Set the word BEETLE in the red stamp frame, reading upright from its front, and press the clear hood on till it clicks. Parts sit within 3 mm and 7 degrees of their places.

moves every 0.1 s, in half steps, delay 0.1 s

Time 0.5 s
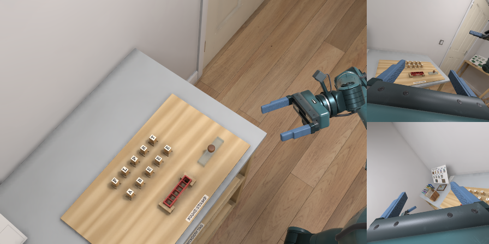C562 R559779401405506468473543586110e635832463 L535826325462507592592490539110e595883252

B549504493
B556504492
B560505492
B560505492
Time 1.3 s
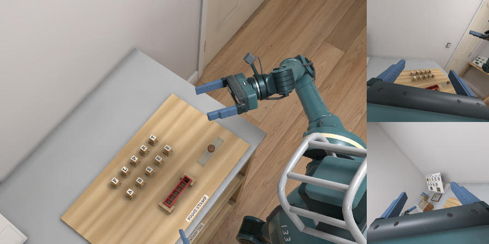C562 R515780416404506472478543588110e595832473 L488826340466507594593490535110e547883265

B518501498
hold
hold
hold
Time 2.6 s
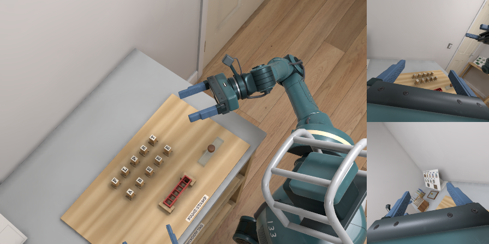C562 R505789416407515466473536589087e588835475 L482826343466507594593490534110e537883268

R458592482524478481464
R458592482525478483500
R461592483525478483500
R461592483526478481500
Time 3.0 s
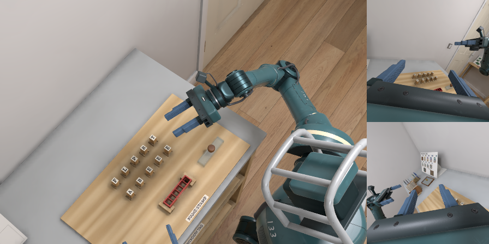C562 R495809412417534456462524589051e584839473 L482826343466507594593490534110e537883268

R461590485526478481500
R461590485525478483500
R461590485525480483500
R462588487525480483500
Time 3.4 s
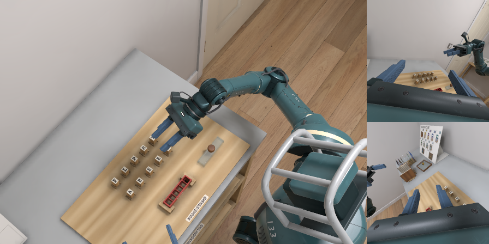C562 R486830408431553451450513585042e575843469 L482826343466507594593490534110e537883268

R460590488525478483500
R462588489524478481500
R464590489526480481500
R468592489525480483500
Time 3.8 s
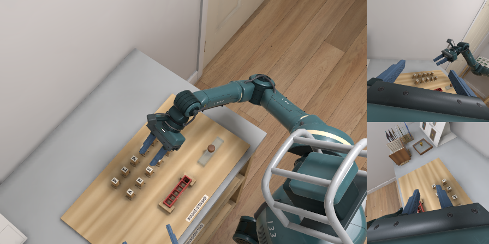C562 R477849405448571452437506577042e565844463 L482826343466507594593490534110e537883268

R474592494525480483500
R483590498525480483500
R489586499523480486500
R496568501518486489500
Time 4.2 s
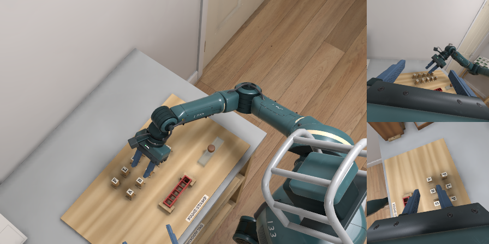C562 R471870404465585460426501567042e555845456 L482826343466507594593490534110e537883268

R500548502512490491500
R502524501
R500508500502498500500
hold
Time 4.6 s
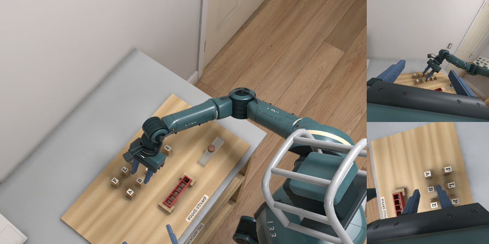C562 R470881404474590466420500560042e552846452 L482826343466507594593490534110e537883268

hold
R497522503500502500494
R494546508500502500491
R495550505
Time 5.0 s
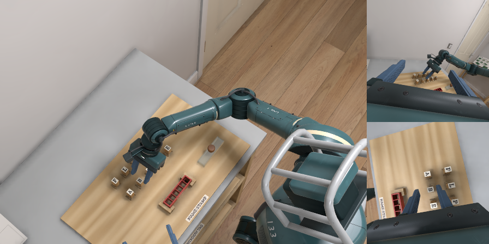C562 R470883404474590466420500560041e552847452 L482826343466507594593490534110e537883268

R498536500500500500497
R502530500
R500524500
R500514502
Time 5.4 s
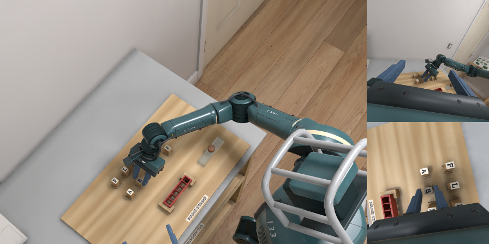C562 R469892404474591466421500561030e553850451 L482826343466507594593490534110e537883268

hold
R500500500
R500500500500500500470
hold
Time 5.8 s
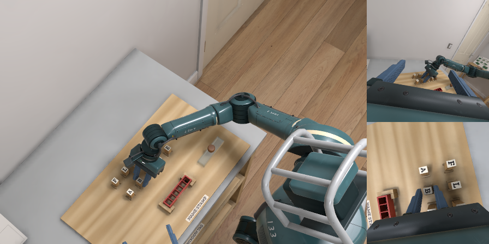C562 R469894405474591466421500561030e553850451 L482826343466507594593490534110e537883268

hold
hold
hold
hold
R500474500
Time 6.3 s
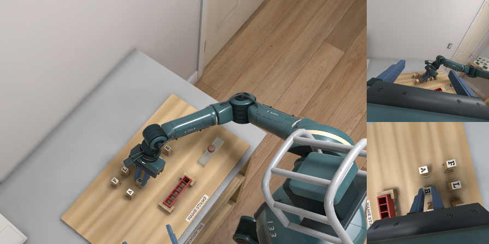C562 R469894405474591466421500561019e553850451 L482826343466507594593490534110e537883268

R501448498
R512438491
R528442479
R550462462
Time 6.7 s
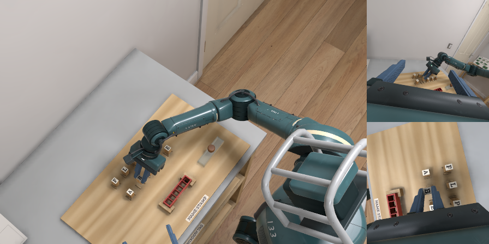C562 R471885404474591466421500561019e552847452 L482826343466507594593490534110e537883268

R570486449
R576502443
R574506448
R558506459
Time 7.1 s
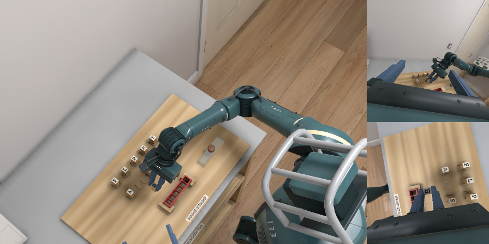C562 R484880394474591467421500561019e557848456 L482826343466507594593490534110e537883268

R540506471
R521504484
hold
hold
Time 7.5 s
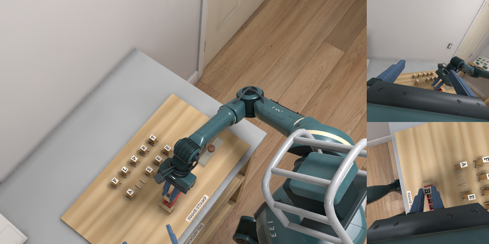C562 R494881387474591467421500561019e559850456 L482826343466507594593490534110e537883268

hold
R500510498
R500522498
R502526500
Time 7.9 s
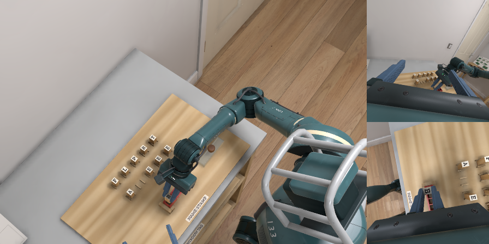C562 R494883387475591467421500561019e560851456 L482826343466507594593490534110e537883268

R500524500
R500520500
R500514500
R500508502
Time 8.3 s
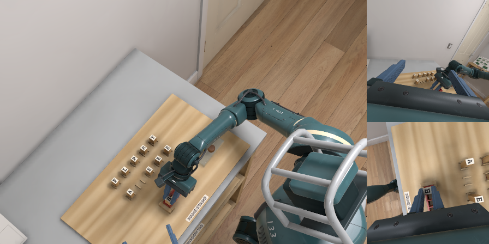C562 R494888387475591466420500561019e561853456 L482826343466507594593490534110e537883268

hold
hold
R500494502
R500484502
R498484499
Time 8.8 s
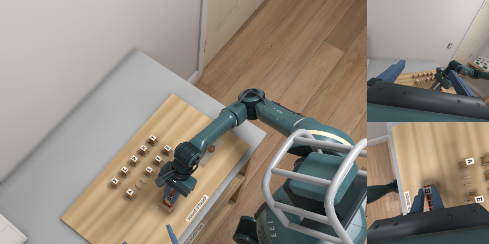C562 R494888387475591466421500561019e561853456 L482826343466507594593490534110e537883268

hold
R500498500
hold
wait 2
R498508500
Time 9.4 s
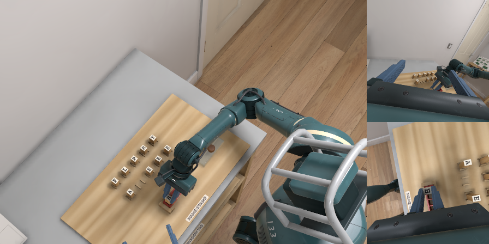C562 R494885387475591467421500561019e560852456 L482826343466507594593490534110e537883268

R499514502
R500516502
R500514502
R500508500
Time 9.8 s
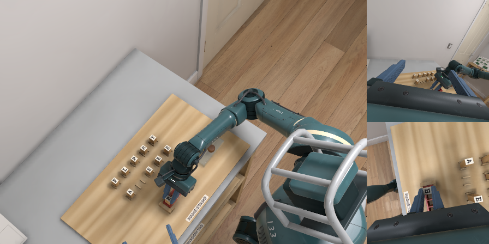C562 R494888387475591467421500561019e561853456 L482826343466507594593490534110e537883268

hold
hold
R500510500
R500520500
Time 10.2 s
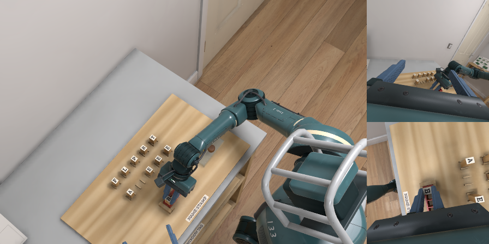C562 R494889387475591467421500561019e561853456 L482826343466507594593490534110e537883268

R500518500
R500508500500500500514
hold
hold
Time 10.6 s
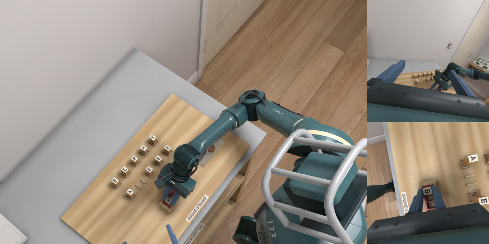C562 R493892387475591467421500561028e562854455 L482826343466507594593490534110e537883268

hold
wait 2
R500474500
R497450505500500500503e490488502
R484460527
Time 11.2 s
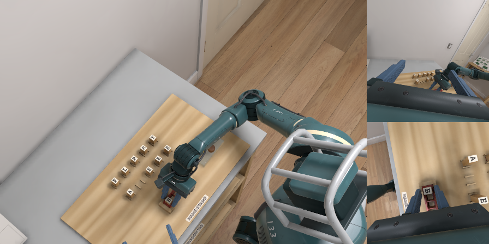C562 R494890387475591466421500561033e561854456 L482826343466507594593490534110e537883268

R468480552
R458494569
R453498576
R453502576
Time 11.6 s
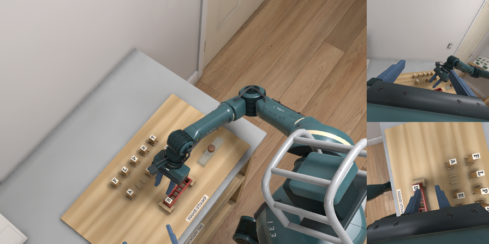C562 R488884397475591466421500561036e561850458 L482826343466507594593490534110e537883268

R456506571
R467508556
R477506539
R488504519
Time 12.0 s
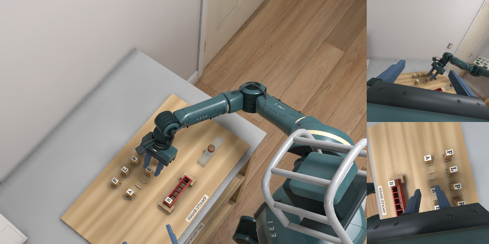C562 R478885412475591466420500561036e561847459 L482826343466507594593490534110e537883268

R495502505
hold
hold
R500522500500500500497
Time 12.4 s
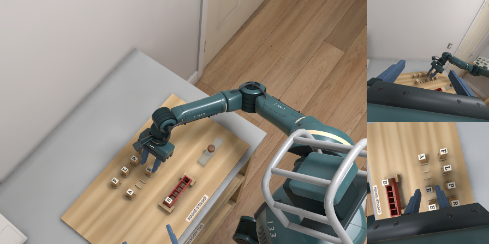C562 R477885415474591466421500561036e560847459 L482826343466507594593490534110e537883268

R500542502500500500494
R500542500
R500528500
R502516500
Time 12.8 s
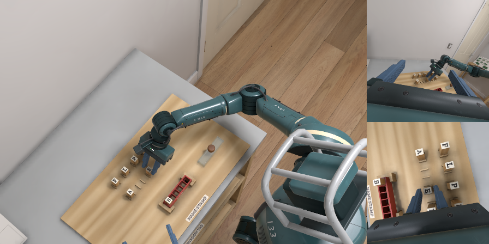C562 R477893415474591466421500561030e561849458 L482826343466507594593490534110e537883268

hold
hold
R500498500500502500470
hold
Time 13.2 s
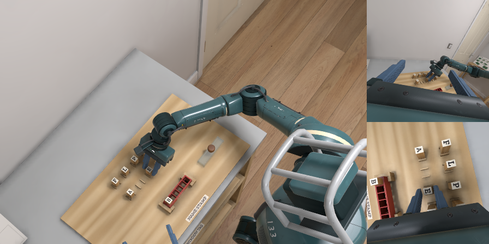C562 R477894415474591466421500561030e561850458 L482826343466507594593490534110e537883268

hold
hold
hold
hold
R498476500
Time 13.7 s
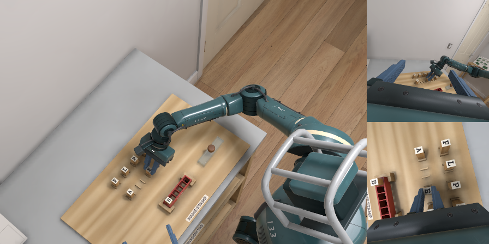C562 R477894415474591467421500561019e561850458 L482826343466507594593490534110e537883268

R500450498
R511438487
R526440471
R543462450
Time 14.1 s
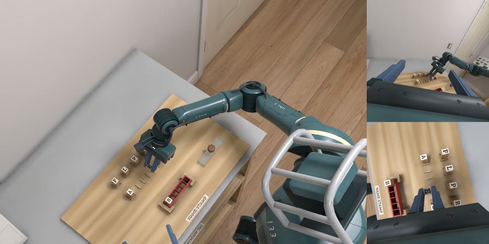C562 R479883412474591467421500561019e561847459 L482826343466507594593490534110e537883268

R557488432
R562502426
R557506432
R546506445
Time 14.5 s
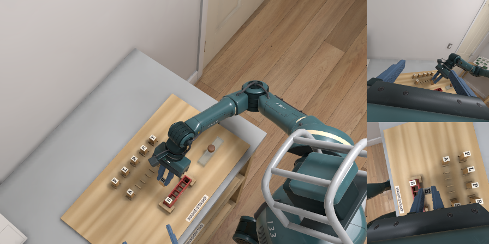C562 R491880398474591467421500561019e563848460 L482826343466507594593490534110e537883268

R533504461498498500500
R517502479
hold
hold
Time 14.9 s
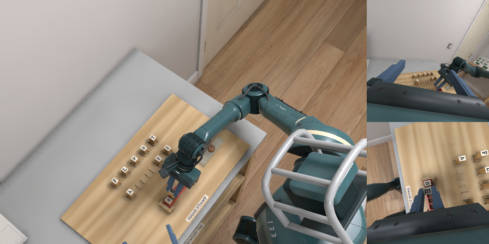C562 R497881391474590466421500561019e564850459 L482826343466507594593490534110e537883268

hold
R500512498
R499524496
R500526498
R500524500
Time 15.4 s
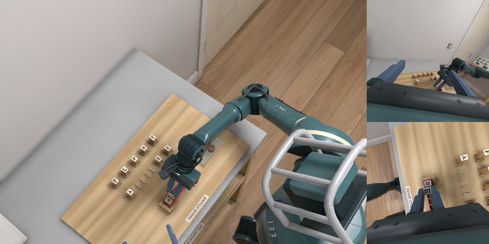C562 R497884391474590466421500561019e564851459 L482826343466507594593490534110e537883268

R500520500
R500514500
R500508500
hold
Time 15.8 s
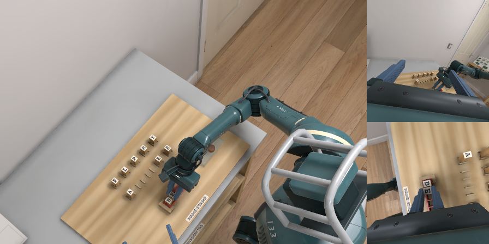C562 R496888391474590466421500561019e565853459 L482826343466507594593490534110e537883268

hold
hold
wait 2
R500510500
R502518500
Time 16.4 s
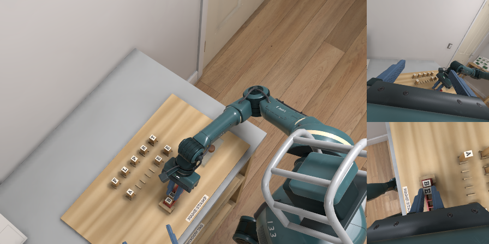C562 R497889391474590466421500561019e565853459 L482826343466507594593490534110e537883268

R500516500
R500510500500500500514
hold
hold
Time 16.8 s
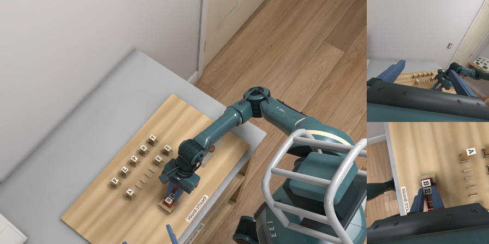C562 R497892391474590466421500561023e566854458 L482826343466507594593490534110e537883268

R500500500
hold
hold
R500474500
R497450505500500500503
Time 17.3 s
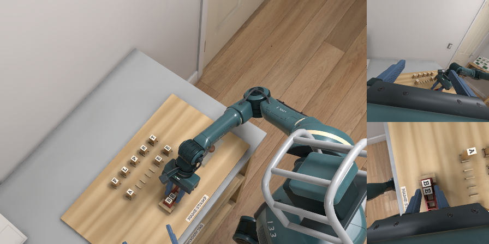C562 R497891391474590466421500561033e566854458 L482826343466507594593490534110e537883268

R488458534502500500500
R477480564
R468492585
R465498596500500498500
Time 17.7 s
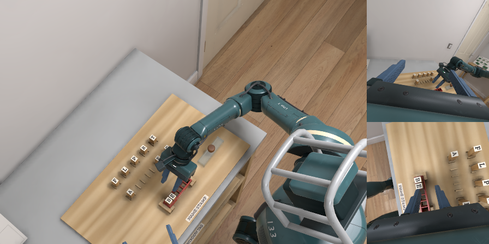C562 R493884400474591467421500561036e566850461 L482826343466507594593490534110e537883268

R466502593
R470506586502500500500
R476508568
R483508548
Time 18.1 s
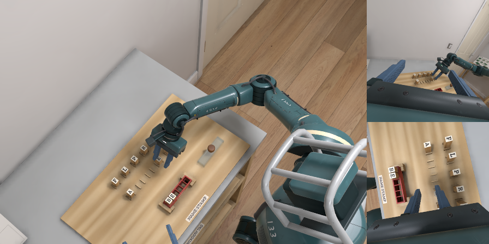C562 R486884420475591467420500561036e569846465 L482826343466507594593490534110e537883268

R490504525
hold
R500500500
hold
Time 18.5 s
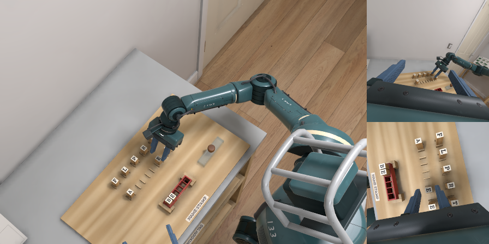C562 R484885425475591467421500561036e569845465 L482826343466507594593490534110e537883268

hold
hold
R502524500500502500497
R502546501500500500494
R502544501
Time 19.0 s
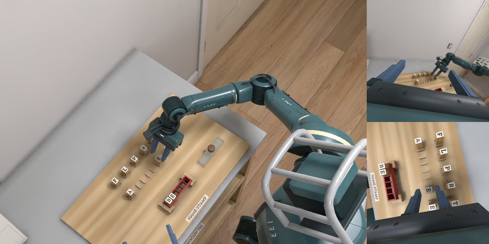C562 R484887424474591467421500561033e569846465 L482826343466507594593490534110e537883268

R500528500500500500500
R500514500
hold
hold
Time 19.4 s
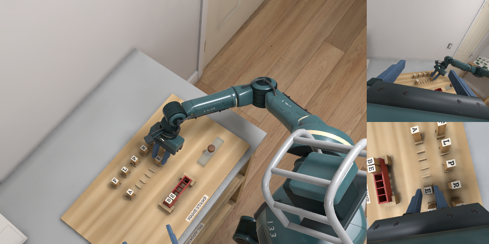C562 R485894425475591467421500561030e570848464 L482826343466507594593490534110e537883268

R500500498500500500470
hold
R500500500
hold
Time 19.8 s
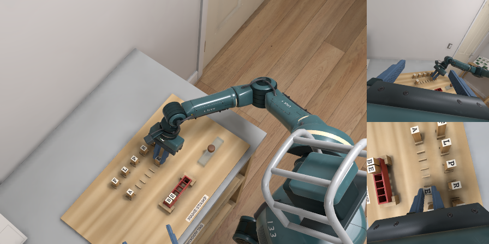C562 R485894424475591467421500561019e570848464 L482826343466507594593490534110e537883268

hold
hold
R500474500
R500448498
R504438491
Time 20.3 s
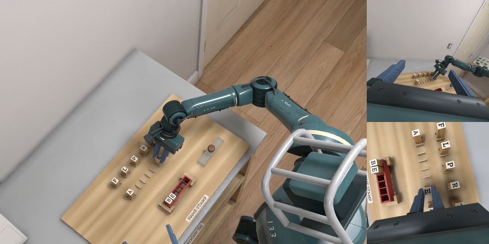C562 R485890425475591467421500561019e570848464 L482826343466507594593490534110e537883268

R511444477
R524464455
R533486436
R537498427
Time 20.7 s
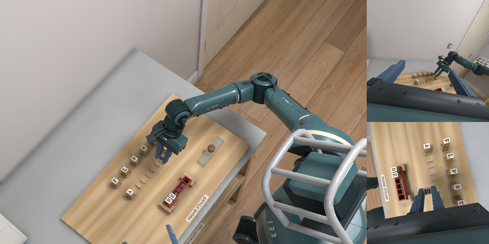C562 R488880417475591468421500561019e569844466 L482826343466507594593490534110e537883268

R537502425
R536504429
R533504434
R525504446
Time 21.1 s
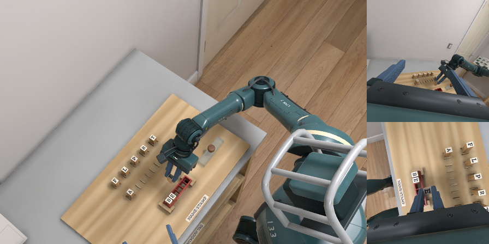C562 R496881401475591468421500561019e568847464 L482826343466507594593490534110e537883268

R517504463
R510502481
hold
hold
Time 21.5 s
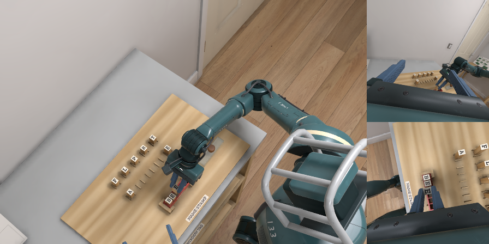C562 R500881394475591468421500561019e566849462 L482826343466507594593490534110e537883268

hold
R500512500
R500524500
R500526500
R500524500
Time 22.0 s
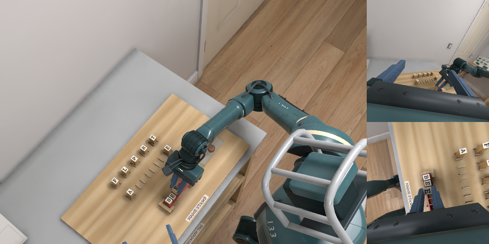C562 R500884394475591467421500561019e567850462 L482826343466507594593490534110e537883268

R500520500
R500514500
R500508500
hold
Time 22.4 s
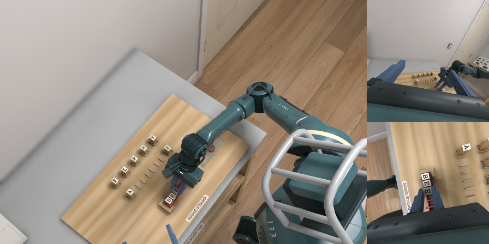C562 R499888394475591468421500561019e568851461 L482826343466507594593490534110e537883268

hold
hold
hold
hold
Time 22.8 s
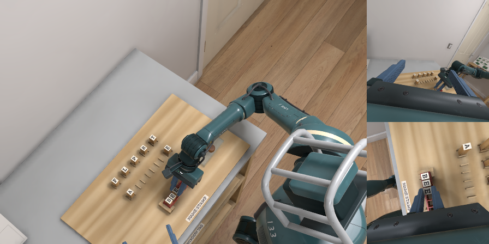C562 R499889394475591468421500561019e568852461 L482826343466507594593490534110e537883268

hold
R501498498
hold
hold
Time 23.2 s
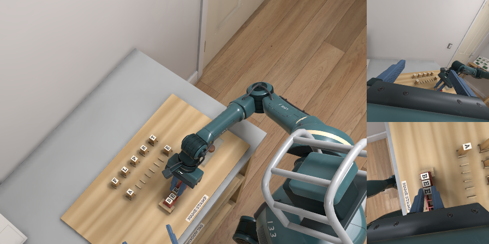C562 R499889394475591468421500561019e568852461 L482826343466507594593490534110e537883268

hold
R500510500
R500520500
R502518500
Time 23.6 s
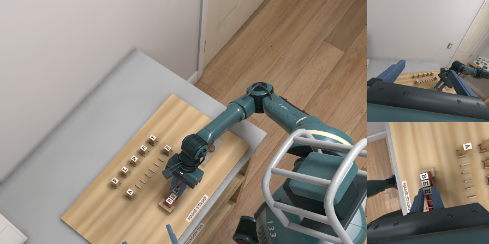C562 R500889394475591468421500561019e568852461 L482826343466507594593490534110e537883268

R501512498500500500514
hold
hold
R500500502
